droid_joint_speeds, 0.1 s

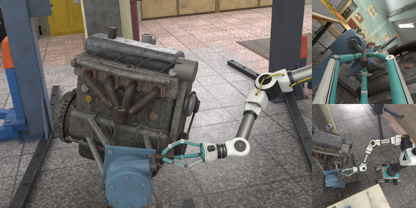R joints 80 10 -116 69 -30 -60 -160, 855 113 844, 98 21 -1, 20 -92 33, 16, tips 0 -12 198, 12 6 199, -14 10 199. Torso joints 240. Camera 668 1348 1606, 15 -91 -40, -99 -14 -7

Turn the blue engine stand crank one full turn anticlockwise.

[-0.02, 0.00, 0.00, -0.02, -0.02, 0.01, 0.01, 0.72, 0.005, -0.044, 0.031, 0.046, 0.034, 0.050, -0.069, 0.013, 0.060, 0.001]
